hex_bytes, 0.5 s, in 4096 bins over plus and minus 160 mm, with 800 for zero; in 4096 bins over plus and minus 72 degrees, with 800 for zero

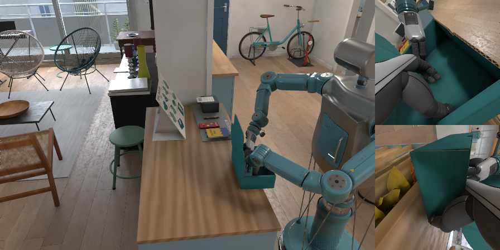R 240 858 1161, -70 71 0, 1 1 -100, 6, tips 15 39 123, 20 61 123, 4 61 123. L 275 860 1004, -6 100 0, 8 1 -100, 59, tips 15 -10 124, 21 -83 125, 4 -86 125. Base. Camera 1737, -1 50 86, 100 2 0

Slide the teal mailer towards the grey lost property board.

7397F07B37FE8297FEFFF80A81F7FD8017D37F87FF7CE7F980281342F8008008005A98027E88017FC7C57FA800800800800800800
